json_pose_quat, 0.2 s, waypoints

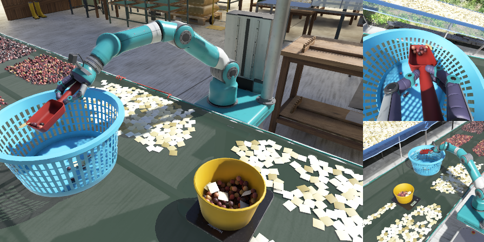R 719 -178 226, 87 -2 -50, 11 -97 23, 11, tips 0 -13 121, 10 10 122, -10 15 122. Camera 1053 545 608, -65 -52 -55, -62 79 -2
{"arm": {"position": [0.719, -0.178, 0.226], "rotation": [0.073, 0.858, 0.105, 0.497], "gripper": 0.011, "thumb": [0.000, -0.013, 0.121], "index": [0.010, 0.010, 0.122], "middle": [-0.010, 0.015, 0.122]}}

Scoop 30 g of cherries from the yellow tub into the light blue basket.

{"arm": {"rotation": [0.088, 0.855, 0.129, 0.495], "gripper": 0.000, "thumb": [0.000, 0.013, 0.105], "index": [0.010, -0.003, 0.116], "middle": [-0.010, -0.013, 0.106]}}
